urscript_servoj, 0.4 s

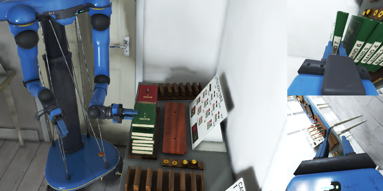R joints 4 -29 140 4 -57 -95, 429 -229 188, 81 0 -58, -58 0 -81, 43. L joints -38 9 88 -90 -87 -7, 553 127 222, 67 75 0, 0 0 -100, 22. Torso joints 651. Base. Camera 1569 -614 1209, -65 51 -57, 61 80 2
servoj([0.0768, -0.5009, 2.4392, 0.0742, -0.9902, -1.6561]) # right
rq_move(139) # right
servoj([-0.6683, 0.1554, 1.5338, -1.5646, -1.5111, -0.1202]) # left
rq_move(196) # left
set_torso([0.651])
set_base([0.000, 0.000, 0.0000])

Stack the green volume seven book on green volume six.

servoj([0.0784, -0.5023, 2.4397, 0.0759, -0.9891, -1.6579]) # right
servoj([-0.6703, 0.1549, 1.4901, -1.5733, -1.5123, -0.0758]) # left
rq_move(155) # left
set_base([0.000, 0.000, -0.0001])
